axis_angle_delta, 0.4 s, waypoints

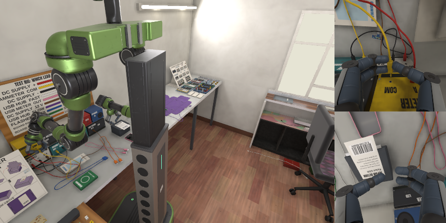R 356 -307 926, 0 0 -100, 39 92 0, 20, tips 0 -19 129, 12 18 131, -12 18 130. L 589 164 939, 0 -1 -100, 36 93 -1, 5, tips 0 11 128, 12 -11 131, -12 -10 130. Base. Camera -449 712 1757, 28 -82 -50, -94 -33 2

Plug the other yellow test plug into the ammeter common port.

right position: 0.0 0.0 0.0; gripper: 1.9; thumb: 0.0 -0.1 0.0; index: 0.0 0.1 0.0; middle: 0.0 0.0 0.0
left position: 0.7 -0.2 -0.5; rotation: 0.00 -1.00 -0.02 0.4; gripper: 0.0; thumb: 0.0 -0.4 -0.2; index: 0.0 0.4 -0.2; middle: 0.0 0.4 -0.2
base: 0.0 0.0 0.0
